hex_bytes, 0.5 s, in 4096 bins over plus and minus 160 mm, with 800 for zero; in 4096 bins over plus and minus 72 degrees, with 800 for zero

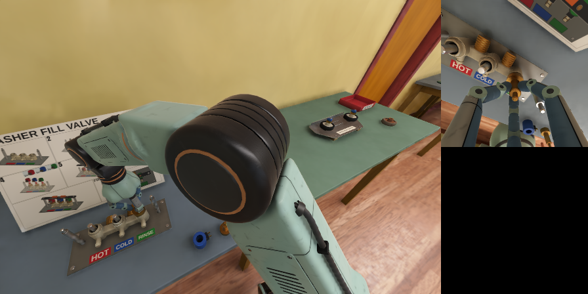R -280 488 263, 0 100 -1, 89 0 45, 14, tips 0 -14 146, 14 7 145, -14 7 145. Base. Camera 1516, 0 67 75, 100 0 0

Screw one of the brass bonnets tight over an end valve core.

8047F87F57F97FFBE4FFF800800800800800800800800800800800800
